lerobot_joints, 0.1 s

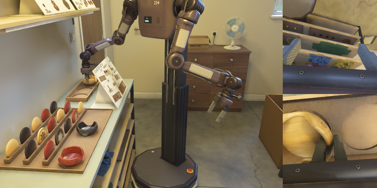R joints -13 38 54 43 -59 -52 -133, 174 -676 57, 0 1 -100, 78 62 0, 13. L joints 25 -7 137 94 -50 -103 -123, 86 411 70, 35 -29 -89, 64 77 0, 110. Torso joints 944. Base. Camera 1253 969 696, -67 -64 -37, -69 73 -2
{"right_j1.pos": -12.9, "right_j2.pos": 37.6, "right_j3.pos": 54.3, "right_j4.pos": 43.3, "right_j5.pos": -59.4, "right_j6.pos": -51.9, "right_j7.pos": -132.7, "right_grip.pos": 12, "left_j1.pos": 25.2, "left_j2.pos": -6.7, "left_j3.pos": 136.6, "left_j4.pos": 94.0, "left_j5.pos": -49.7, "left_j6.pos": -103.1, "left_j7.pos": -123.0, "left_grip.pos": 100, "t1.pos": 944.5, "forward.pos": 0.0, "left.pos": 0.0, "turn_left.pos": 0.0}

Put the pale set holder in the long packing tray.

{"right_j1.pos": -11.8, "right_j2.pos": 38.0, "right_j3.pos": 51.0, "right_j4.pos": 39.6, "right_j5.pos": -54.5, "right_j6.pos": -49.1, "right_j7.pos": -135.9, "right_grip.pos": 0, "left_j1.pos": 25.1, "left_j2.pos": -6.7, "left_j3.pos": 136.5, "left_j4.pos": 93.9, "left_j5.pos": -49.6, "left_j6.pos": -103.1, "left_j7.pos": -123.0, "left_grip.pos": 100, "t1.pos": 944.6, "forward.pos": -0.3, "left.pos": -0.1, "turn_left.pos": 0.0}
